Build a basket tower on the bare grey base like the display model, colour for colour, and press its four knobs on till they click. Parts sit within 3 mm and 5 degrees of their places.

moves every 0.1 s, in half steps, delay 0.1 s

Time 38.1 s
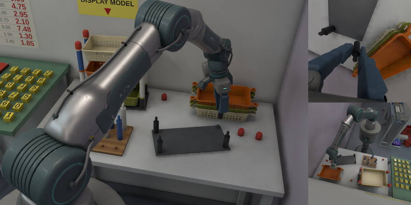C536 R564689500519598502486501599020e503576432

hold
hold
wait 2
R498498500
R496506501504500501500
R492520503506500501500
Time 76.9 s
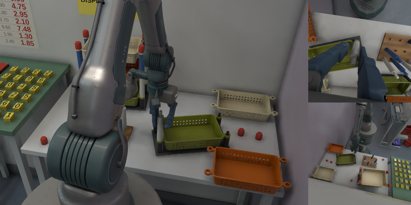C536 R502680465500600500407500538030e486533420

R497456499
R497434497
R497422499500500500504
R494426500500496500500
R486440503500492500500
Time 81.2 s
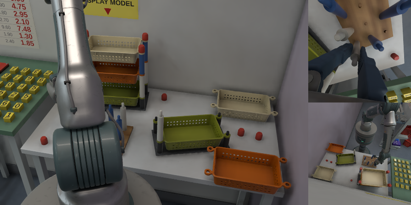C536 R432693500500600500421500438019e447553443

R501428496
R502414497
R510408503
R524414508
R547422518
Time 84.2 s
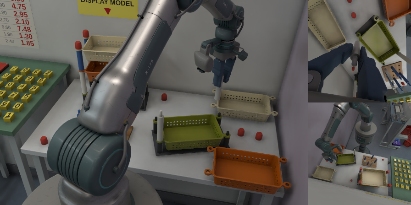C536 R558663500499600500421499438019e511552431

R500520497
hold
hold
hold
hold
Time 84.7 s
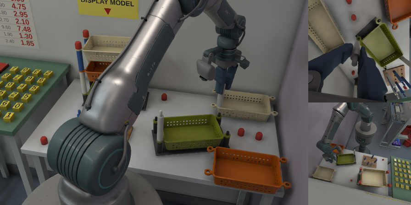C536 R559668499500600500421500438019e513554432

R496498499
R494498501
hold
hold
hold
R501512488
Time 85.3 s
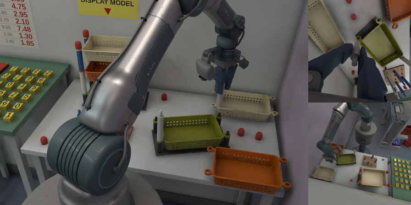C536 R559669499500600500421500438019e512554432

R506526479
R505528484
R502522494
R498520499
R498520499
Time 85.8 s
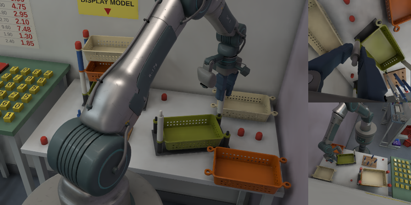C536 R560675496500600500421500438019e514556432

R497520498
R498520499
R497512500
hold
hold
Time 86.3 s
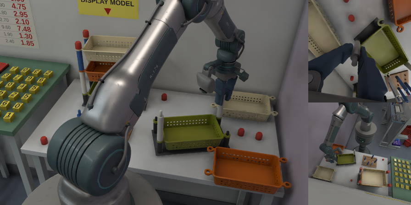C536 R560679496500600500421500439019e515559434

hold
R497500498500500500510
R495498496
hold
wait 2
R498496499
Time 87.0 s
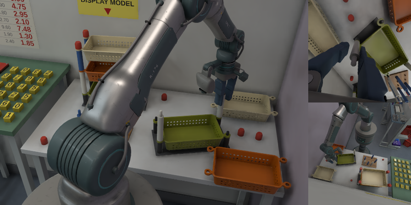C536 R560679496500600500421500439029e515558433

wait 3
R497478498
R495454496
R495430496
R494424498500500500504
R490434500
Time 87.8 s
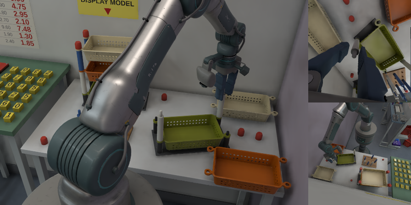C536 R560671496500600500421500439029e513554431

R477452500500498500500
R450468499500494500500
R423478498500490500500
R403484499500488500500
R393488499500488500500
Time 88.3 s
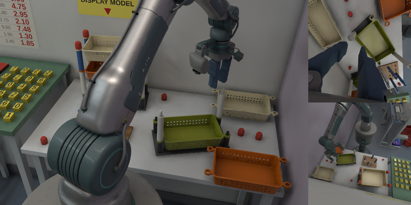C536 R550660496500600500424500435033e506545427

R389492499500486500500
R390494499500486500500
R390496499499486501500
R390498499499486501500
R390502499500484503500
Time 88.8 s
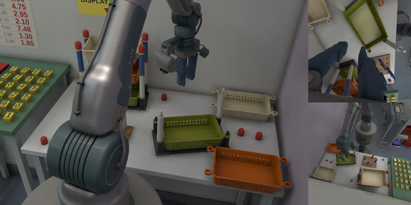C536 R521658496501600500432501426033e491537425

R390502499501484502500
R389502498501484502500
R389502498500484503500
R390506499498484501500
R391508500500484500500
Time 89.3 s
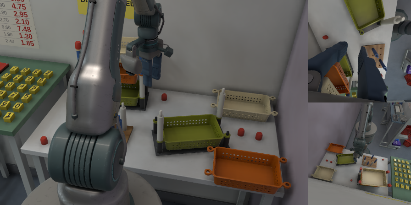C536 R491659496500600500444501417033e477534424

R392510498501486502500
R393510497499486503500
R392514497499486503500
R395518499501486502500
R408522499501490502500
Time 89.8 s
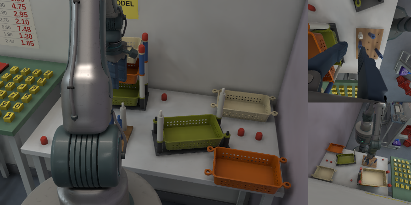C536 R462663496501600500456500410033e464534425

R424524498501492502500
R453528497501494502500
R480526498501496502500
R495514498
hold
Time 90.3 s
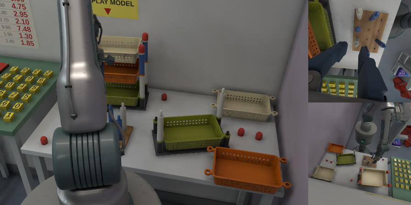C536 R445670496501600500462500407033e456538430

hold
hold
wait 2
R503498497
R505498496
hold
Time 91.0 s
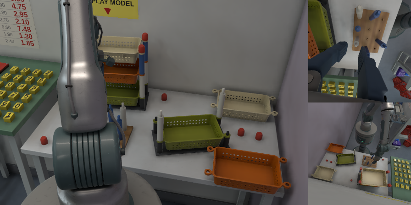C536 R445671496500600500462500407033e456538430

hold
hold
R501520497
R499546498
R500568500
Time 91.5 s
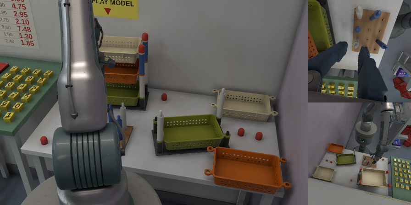C536 R445674496500600500462500407033e456539431

R500576500
R501568497
R500552496
R501532497
R502516499500500500477
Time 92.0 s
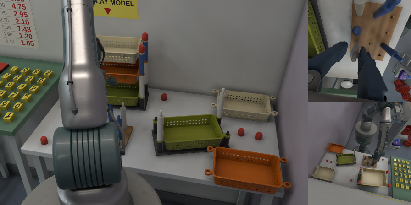C536 R445691496500600500462500407033e454548441

R503504501
hold
R502498499
hold
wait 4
R501480497
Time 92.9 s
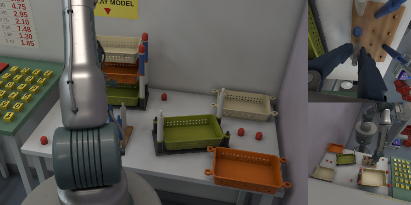C536 R446693497500600500462500407019e454550443

R502462499
R509450507
R522448517
R544446534
R563448543
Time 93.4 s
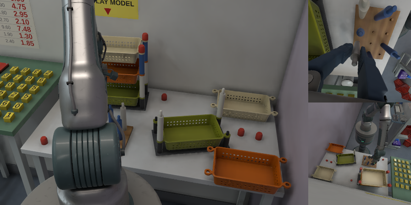C536 R448684499500600500463500407019e456546439

R579452541
R588456531
R595458515
R597462499
R598468479
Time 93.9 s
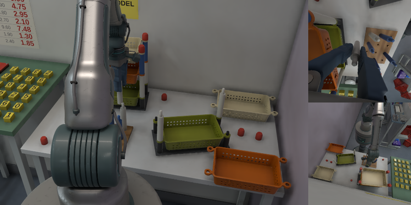C536 R468672508500600500462500407019e468544437

R593472464
R586476447
R576482437
R560490436
R543496446
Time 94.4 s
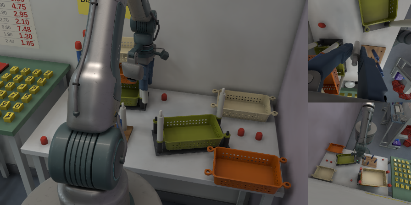C536 R492666498500600500462500407019e479537429

R524508464
R510518483
R501514493
hold
hold
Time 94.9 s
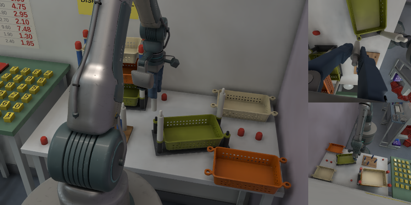C536 R499669490500600500462500407019e482536426

hold
R510512492
R517526484
R514528486
R506520493
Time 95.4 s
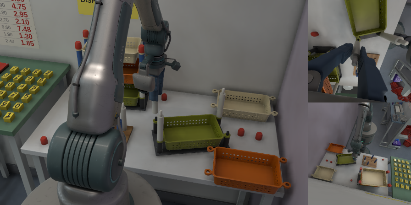C536 R500672489500600500463500407019e483537427

R499518498
R499520498
R499522498
R499520498
R499512498
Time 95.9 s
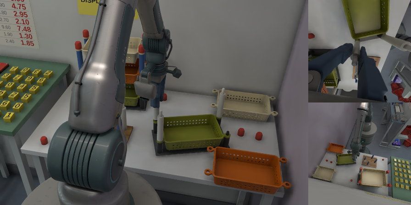C536 R501678488500600500462500407019e484540430

hold
hold
R501500497500500500510
R498498496
hold
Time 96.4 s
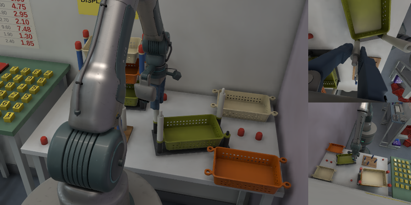C536 R501679488500600500462500407020e485540431

hold
hold
hold
hold
R500478496
R500456496
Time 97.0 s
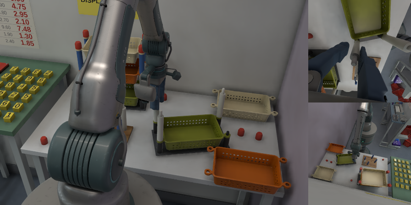C536 R500679488500600500462500407030e484540431

R500434494
R498426496500500500504
R493436499
R481456501
R456478503
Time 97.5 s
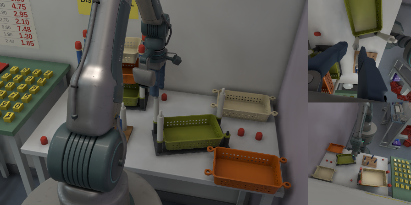C536 R499663488500600500462500407034e482533422

R429492506
R407506506
R401516506
R410524507501500502500
R426528504
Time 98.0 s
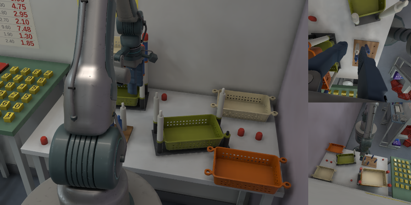C536 R478664490501600500462500407034e473532422

R455530501
R480528499
R495516498
hold
hold
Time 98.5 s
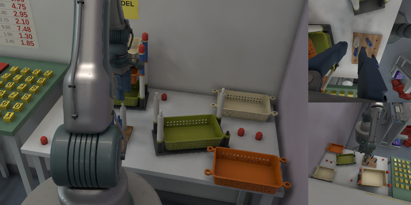C536 R470671491500600500462500407034e468535427

hold
R501520497
R502546499
R502568499
R502576499
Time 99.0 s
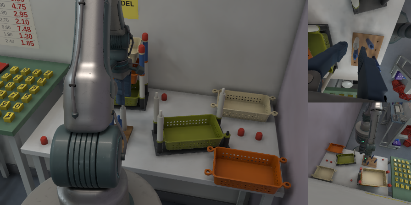C536 R470678491500600500462500407034e468538430

R500568496
R500552496
R499532498
R500518500502500499477
R502506499
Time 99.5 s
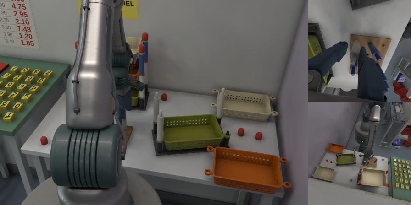C536 R470692491500600500462500407034e469547440

R503500501
hold
hold
R501496497
hold
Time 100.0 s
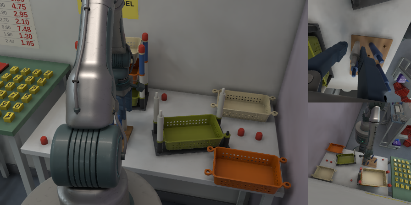C536 R470693491500600500462500407032e469548441

hold
hold
R501478497
R502456495
R509430490
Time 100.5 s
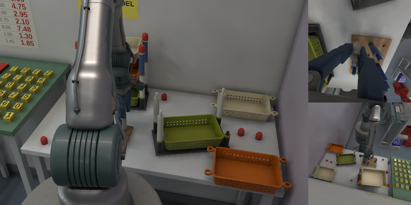C536 R470690492500600500462500407019e469547440

R520414481
R540410471
R560416462498500501500
R576430460
R587444460
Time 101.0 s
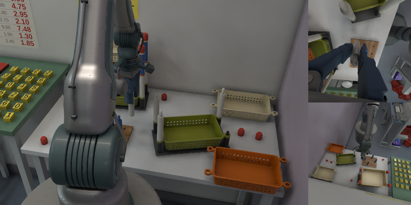C536 R480669485500600501462500407019e472534425

R596456465
R601462467
R604470470
R608476473
R609482477
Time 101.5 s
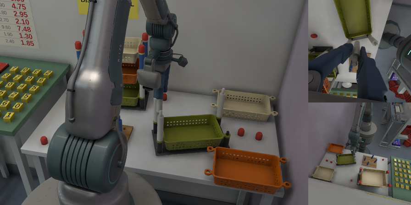C536 R506659477499600500462500407019e482528413

R611486480
R612492482
R612496484
R611500485
R609504487
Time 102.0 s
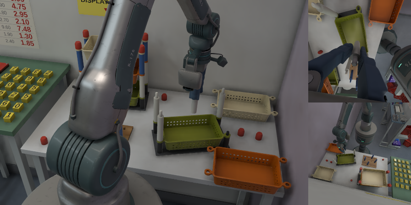C536 R536657472499600500462500407019e495530411

R606512489
R599520489
R577528492
R550534495
R522538500
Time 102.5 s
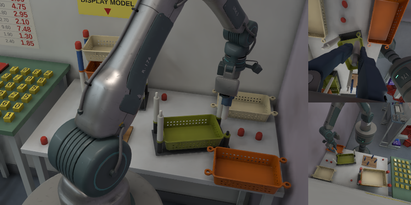C536 R561662470499600500462500407019e509538414

R504536500
R498522501
hold
hold
hold
hold
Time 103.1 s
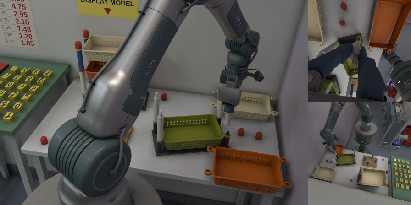C536 R562669470500600500462500407019e513542417

hold
R496498500
R494498500
hold
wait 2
R505512491
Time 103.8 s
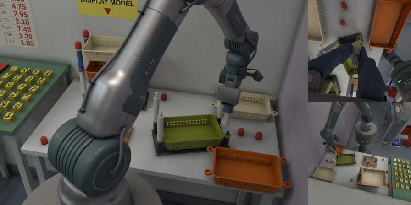C536 R562669471500600500462500407019e513542417

R514526486
R511528489
R502520495
R497518497
R497520499
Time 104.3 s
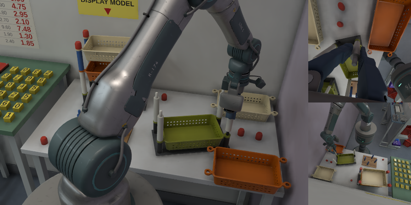C536 R564674469500600500462500407019e516545418

R497522499
R497522499
R497512499
hold
hold
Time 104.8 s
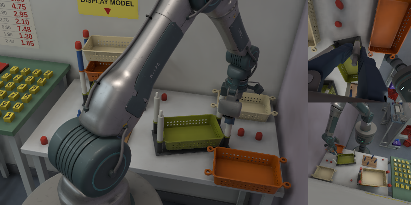C536 R564679469500600500462500407019e518547420

hold
hold
R497500497500500500510
R497498497
R497498497
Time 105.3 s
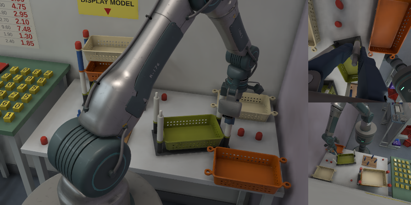C536 R564679469500600500462500407020e518547420

hold
hold
hold
hold
hold
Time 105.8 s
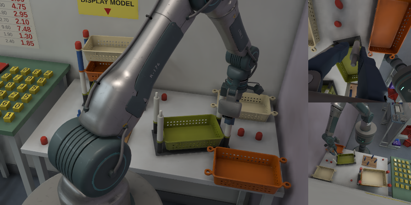C536 R564680468500600500462500407030e518547420

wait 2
R497478497
R497458497
R497436497
R497426497500500500495
R500432496
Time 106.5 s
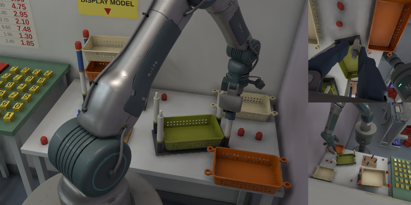C536 R564672468500600500462500407030e515543417

R505448491498498501500
R521474476496494502500
R535498460494492502500
R546526448490488502500
R549548443488484502500
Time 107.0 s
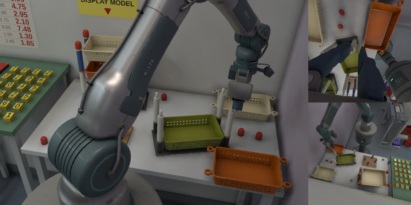C536 R568662463499600498466498406025e514540412

R543566452491484503500
R531574463490486503500
R513578480
R502576493496496499500
R498560499
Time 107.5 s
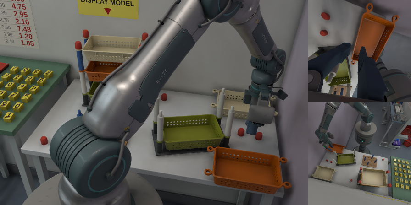C536 R578680453496599489478489403025e526551415

R498542499
R498520498
hold
hold
hold
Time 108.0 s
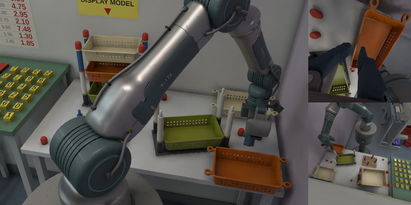C536 R578690452497599488478488403025e530557418

R498522502
R498546502
R498556498
R497548497
R497536497
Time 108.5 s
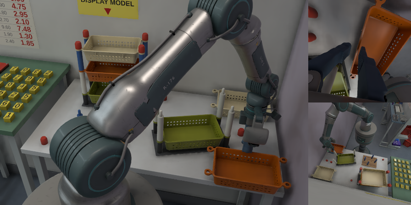C536 R579699453497599488478487403025e532562420

R498522498502500498476
R498508500
R499500502
hold
hold
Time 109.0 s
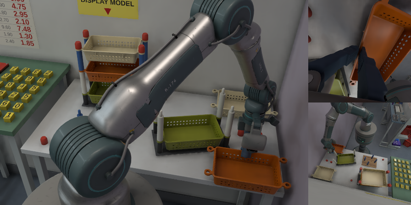C536 R579704453497599488478488403005e534566422

hold
hold
hold
R498478500
R496456499
R489428498500496500500
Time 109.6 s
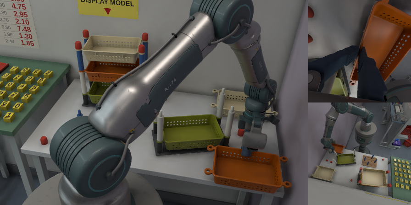C536 R579701453498599489478488403005e534565422

R481410498498494500500
R464402502498492500500
R445402503498490500500
R432408507498488500500
R425414511498488502500
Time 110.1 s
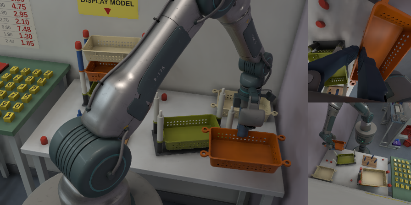C536 R570678454499599488485488402004e522548416

R422422517498488502500
R421426526498486502500
R421428538498486500500
R425432549498488500500
R433442567498488502500
